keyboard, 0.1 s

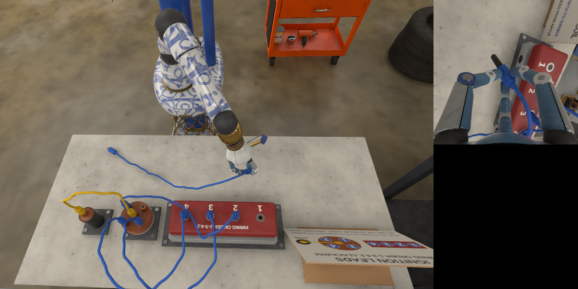R 84 834 404, 32 94 -16, -25 -8 -97, 18, tips 0 -17 144, 17 8 146, -14 7 146. Base. Camera 1014, -3 85 52, 100 3 0

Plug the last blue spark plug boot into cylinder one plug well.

> d2 r4 s11 k2 q3 j1 x15
